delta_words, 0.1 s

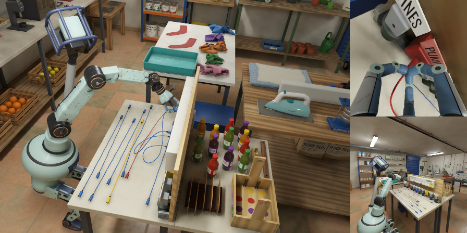R 88 1083 1507, 64 75 -17, 14 -33 -93, 0, tips 0 -9 133, 5 3 130, -8 6 134. Base. Camera 1165, 5 60 80, 100 -8 0

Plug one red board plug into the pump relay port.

R right 13 down 1 near 3 tipaway 0 open 4t500516487i485491486m521487480 B500500500
